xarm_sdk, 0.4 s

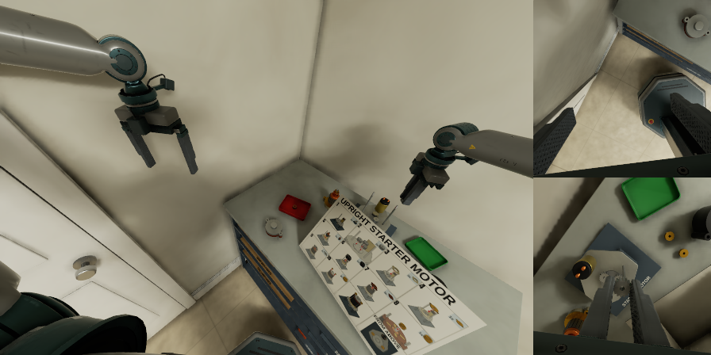R 673 -397 1102, -1 0 -100, -99 10 1, 21. L 470 371 1290, 0 0 -100, 0 -100 0, 128. Base. Camera 137 18 1611, 72 16 -68, 21 -98 0
right.set_servo_cartesian([672.7, -397.3, 1102.0, 179.6, -0.2, -95.9])
right.set_gripper_position(142)
left.set_servo_cartesian([469.5, 371.2, 1289.7, 180.0, 0.1, 0.0])
left.set_gripper_position(850)
base.move(0.0, 0.0, 0.0)

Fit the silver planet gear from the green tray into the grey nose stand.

right.set_servo_cartesian([697.2, -329.1, 1095.0, 179.8, 0.0, -95.9])
right.set_gripper_position(0)
left.set_servo_cartesian([469.1, 371.4, 1289.6, 179.9, 0.0, 0.0])
